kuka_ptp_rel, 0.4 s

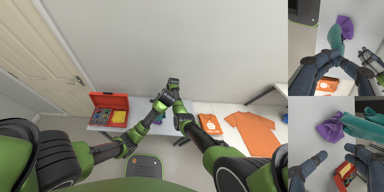R joints -4 36 56 9 -84 -160, 614 -123 166, -53 32 -79, -80 12 59, 32, tips 0 -25 146, 12 24 147, -12 24 147. L joints -44 18 109 -29 -98 -138, 477 -93 309, 0 -6 -100, 99 16 -1, 0, tips 0 2 145, 12 0 146, -12 -4 148. Torso joints 754. Base. Camera 108 5 951, 59 5 -81, 8 -100 0

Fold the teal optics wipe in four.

R: GRIP(31.6)
L: PTP_REL {A1 -0.03, A2 -0.16, A3 -0.06, A4 0.00, A5 0.18, A6 0.12}
